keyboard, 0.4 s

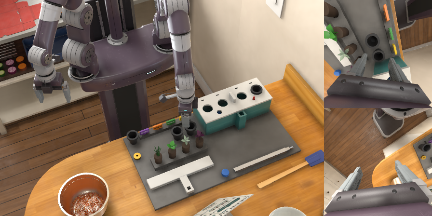R -470 1258 1099, 0 100 0, 100 0 -4, 94. L 33 1395 1096, 2 100 1, 13 -1 99, 62. Base. Camera 1519, -4 77 64, 100 5 0

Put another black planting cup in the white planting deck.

L> a34 f16 s17
